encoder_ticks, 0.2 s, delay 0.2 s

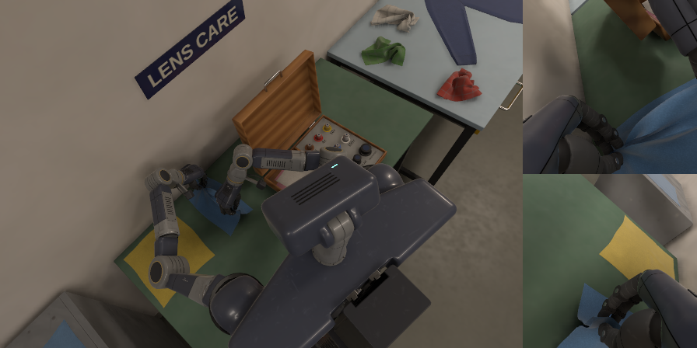R joints 17 53 -67 78 77 -77 -52, 446 47 67, 0 0 -100, -18 98 0, 0, tips 16 43 122, 23 56 124, 6 56 124, -10 43 56, -22 41 51. L joints 22 64 -64 50 85 -70 -59, 610 89 66, 0 0 -100, -25 97 1, 0, tips 16 -39 124, 23 -54 125, 7 -54 125, -10 -43 56, -22 -42 51. Torso joints 575. Base. Camera -81 170 1224, 43 -22 -87, -61 -78 -11
2237,2649,1288,2937,2921,1174,1461,0,16,43,122,23,56,124,6,56,124,-10,43,56,-22,41,51,2300,2779,1317,2620,3014,1248,1379,0,16,-39,124,23,-54,125,7,-54,125,-10,-43,56,-22,-42,51,575,0,0,2048

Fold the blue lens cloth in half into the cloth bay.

2238,2653,1291,2944,2922,1169,1469,0,16,46,121,23,54,124,6,54,123,-10,43,57,-22,41,51,2303,2782,1318,2627,3014,1244,1385,0,16,-48,121,22,-49,124,6,-49,123,-11,-43,56,-21,-42,51,575,0,0,2048
